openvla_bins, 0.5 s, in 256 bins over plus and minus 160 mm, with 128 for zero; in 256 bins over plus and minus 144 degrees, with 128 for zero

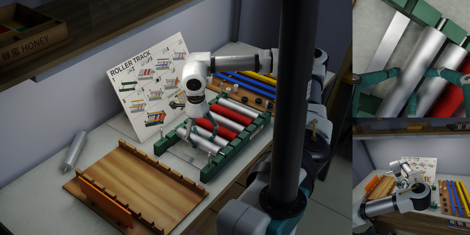R 85 83 1437, 10 71 69, 63 -58 51, 43, tips 0 -28 203, 23 15 200, -23 16 200. Base. Camera 1815, -1 -79 -61

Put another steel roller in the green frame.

128 131 130 128 128 128 42 128 111 134 133 143 132 121 142 132 128 128 128
